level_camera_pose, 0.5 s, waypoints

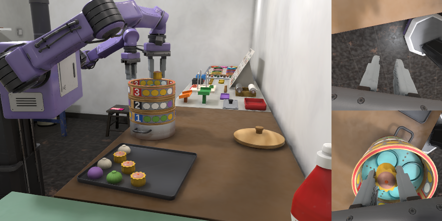R -34 154 1082, -1 100 0, -96 -1 -29, 35. L -177 211 1412, 0 100 0, -56 0 -83, 28. Base. Camera 1303, 0 27 96, 100 0 0
R492538520499600500404499471035 L456553603500600500444500417028 B500500500

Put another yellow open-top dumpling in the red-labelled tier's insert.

R491548521500600500404500472034 L456553603499600500443499418028
